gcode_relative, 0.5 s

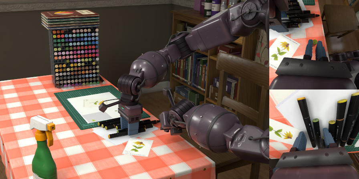R 507 -428 22, 0 0 -100, 0 -100 0, 52. L 407 -311 64, -19 -76 -62, -97 26 -3, 14. Camera 1038 695 622, -41 -85 -34, -90 44 1

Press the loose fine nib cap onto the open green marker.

T1 G91 G1 X-26.8 Y-0.9 Z13.4
T2 G91 G1 X10.0 Y17.0 Z26.9 A-4.6 B-17.5 C-0.9 S0.0
